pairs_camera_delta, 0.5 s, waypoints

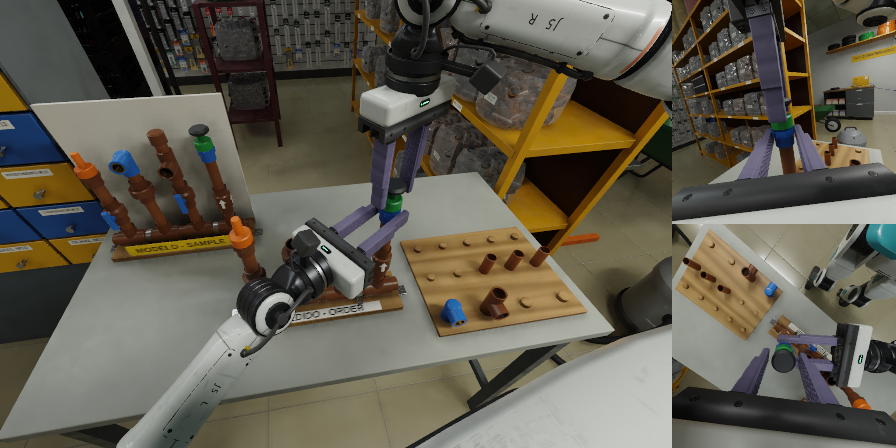R 92 -53 469, 0 70 71, -77 46 -45, 53. L 94 -21 504, 72 -49 49, 70 51 -51, 38. Base. Head -24 45. Camera 606, 0 -71 -71

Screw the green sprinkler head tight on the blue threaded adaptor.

R: position x=+0 y=+0 z=+0 rotation rx=-0.1 ry=+0.0 rz=+0.0 grip=-19 | L: position x=+0 y=+0 z=+0 grip=-10 | base forward=+0 left=+0 turn_left=+0.0 | head pan=+0.1 tilt=-0.1
